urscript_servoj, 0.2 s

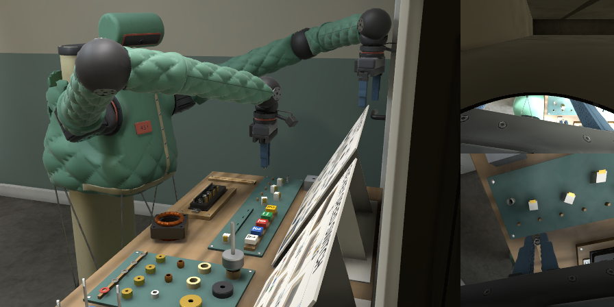R joints 118 34 -111 119 -71 76 -115, 636 -47 67, 0 0 -100, 23 -97 0, 11. L joints 115 29 -99 78 -70 98 -131, 880 127 247, 0 0 -100, 0 -100 0, 110. Torso joints 485. Camera 1260 -1221 491, -51 81 -29, 85 53 -1
servoj([2.0676, 0.5949, -1.9304, 2.0683, -1.2463, 1.3257, -2.0108]) # right
rq_move(229) # right
servoj([2.0072, 0.5080, -1.7223, 1.3647, -1.2201, 1.7071, -2.2888]) # left
rq_move(0) # left
set_torso([0.485])

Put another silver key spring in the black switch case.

servoj([2.0923, 0.6922, -1.9454, 2.1376, -1.2532, 1.3446, -2.0360]) # right
rq_move(236) # right
servoj([2.0066, 0.5072, -1.7225, 1.3635, -1.2203, 1.7071, -2.2894]) # left
